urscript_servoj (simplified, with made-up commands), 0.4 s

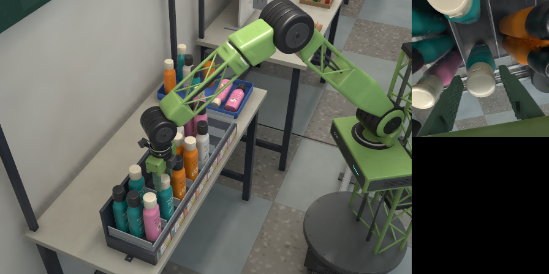R joints -15 41 85 0 55 50, 917 231 230, 0 0 -100, -57 -82 0, 58. Torso joints 610. Base. Camera 960 1293 1374, -13 -73 -67, -99 17 0
servoj([-0.2633, 0.7142, 1.4769, -0.0007, 0.9533, 0.8671])
rq_move(112)
set_torso([0.610])
set_base([0.000, 0.000, 0.0000])

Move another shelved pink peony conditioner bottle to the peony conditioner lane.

servoj([-0.2631, 0.7052, 1.4652, -0.0001, 0.9749, 0.8666])
set_base([0.000, 0.000, -0.0001])
